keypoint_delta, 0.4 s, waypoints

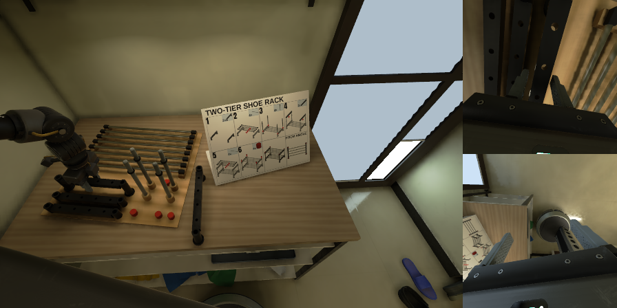R 482 309 154, 0 100 0, 35 0 -94, 110. L -512 645 414, -15 99 2, 10 0 100, 43. Head 13 49. Camera 704, 0 76 65, 100 0 0

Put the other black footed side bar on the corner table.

R500500500 L500500500496500458504500543
